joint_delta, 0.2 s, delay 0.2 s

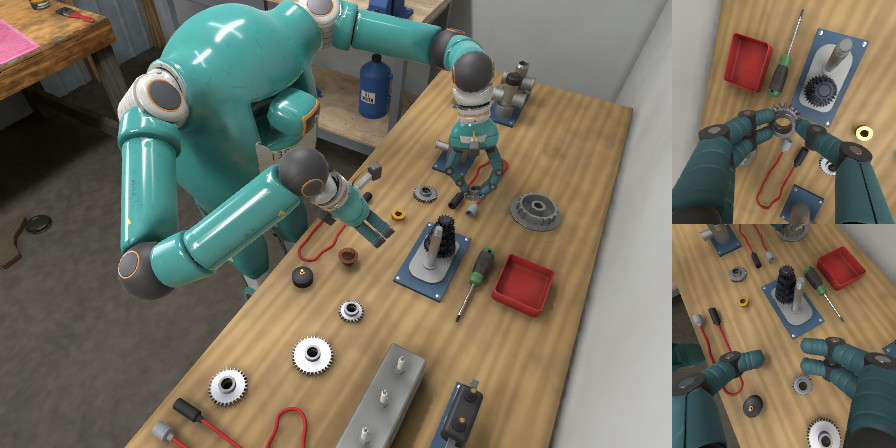R joints 57 53 -22 114 88 -87 80, 453 -114 201, 19 56 -81, 95 -33 -1, 35, tips 0 -28 130, 12 24 131, -12 24 131. L joints 79 46 -46 96 -110 97 -97, 546 120 179, 31 -10 -95, -88 -41 -24, 22, tips 0 20 145, 12 -19 146, -12 -19 146. Torso joints 481. Base. Camera 753 -599 818, -42 53 -74, 78 63 0

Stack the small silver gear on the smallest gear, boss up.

R528520430517426444543495t500504500i500500500m500500500 L555437472403541540334485t500488496i500508497m500510497 B500500500
